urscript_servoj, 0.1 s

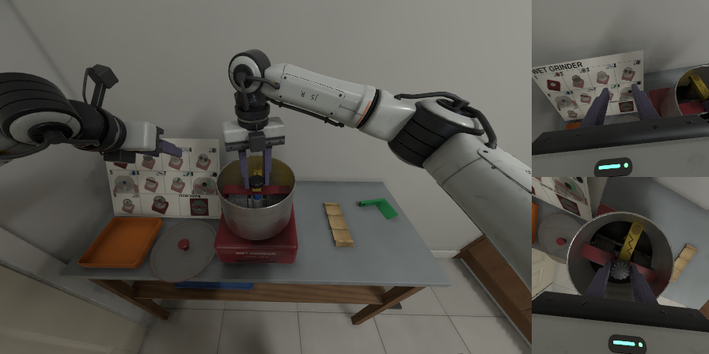R joints 94 13 -80 76 -89 102 -122, 504 -41 252, 0 0 -100, 9 -100 0, 42. L joints 80 50 -64 117 -124 81 51, 578 185 320, 71 -13 -69, -18 -98 0, 50. Torso joints 362. Base. Camera 153 -13 578, 74 -11 -66, -15 -99 0
servoj([1.6354, 0.2341, -1.3900, 1.3332, -1.5535, 1.7785, -2.1218]) # right
rq_move(171) # right
servoj([1.4007, 0.8765, -1.1133, 2.0367, -2.1603, 1.4115, 0.8980]) # left
rq_move(155) # left
set_torso([0.362])
set_base([0.000, 0.000, 0.0000])

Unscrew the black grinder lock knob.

servoj([1.6359, 0.2331, -1.3877, 1.3331, -1.5550, 1.7814, -2.5748]) # right
rq_move(147) # right
set_base([0.000, 0.000, 0.0002])
